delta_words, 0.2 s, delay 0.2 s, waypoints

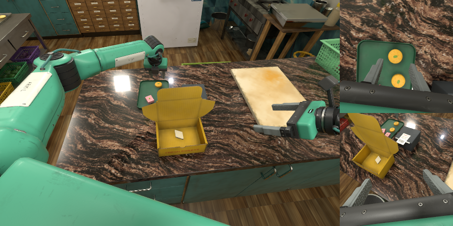R 299 397 304, -53 64 55, 73 1 69, 110. L -67 564 716, 2 96 29, 100 0 -7, 55. Base. Head 17 51. Camera 1571, 0 78 63, 100 0 0

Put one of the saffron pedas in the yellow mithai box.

R right 0 L right 1 down 23 away 7 B500500500
